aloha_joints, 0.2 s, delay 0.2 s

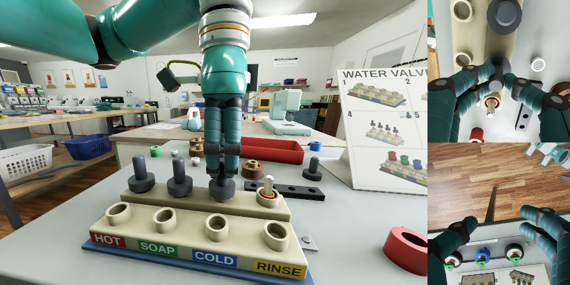R joints 102 89 -65 116 115 -101 -68, 361 -292 242, 1 0 -100, -52 86 0, 49, tips 0 -34 146, 12 33 147, -12 33 147. L joints 75 72 -53 135 -83 94 121, 315 201 96, -1 -1 -100, 74 67 -1, 7, tips 0 12 145, 12 -13 147, -12 -11 146. Torso joints 483. Base. Camera 172 68 186, 66 70 -28, 73 -68 0
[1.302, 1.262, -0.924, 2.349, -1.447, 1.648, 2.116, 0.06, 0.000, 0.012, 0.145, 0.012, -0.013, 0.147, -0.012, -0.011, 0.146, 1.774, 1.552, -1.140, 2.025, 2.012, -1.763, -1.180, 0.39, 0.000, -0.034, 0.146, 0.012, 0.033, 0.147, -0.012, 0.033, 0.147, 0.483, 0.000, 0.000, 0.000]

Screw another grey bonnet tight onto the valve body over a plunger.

[1.282, 1.255, -0.901, 2.350, -1.452, 1.660, 1.230, 0.00, 0.000, 0.000, 0.139, 0.012, -0.002, 0.142, -0.012, -0.003, 0.143, 1.774, 1.550, -1.140, 2.026, 2.013, -1.763, -1.178, 0.40, 0.000, -0.035, 0.146, 0.012, 0.033, 0.147, -0.012, 0.033, 0.147, 0.483, 0.000, 0.000, 0.000]
